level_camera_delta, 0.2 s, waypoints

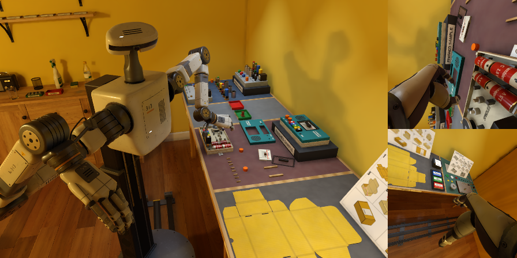R -218 468 474, 0 100 0, 90 0 -44, 96, tips 15 -12 123, 21 106 124, 4 106 125, -13 107 122, -28 104 102. L 153 805 1443, 23 74 63, -96 9 25, 22, tips 15 -21 124, 15 -73 125, 6 -43 74, -10 -40 66, -22 -39 59. Base. Camera 891, -2 48 88, 100 5 0

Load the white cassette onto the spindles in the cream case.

R500500500t500500500 L500500500500500500501t500500500i500499500m500500501r500500500l500500500 B500500500
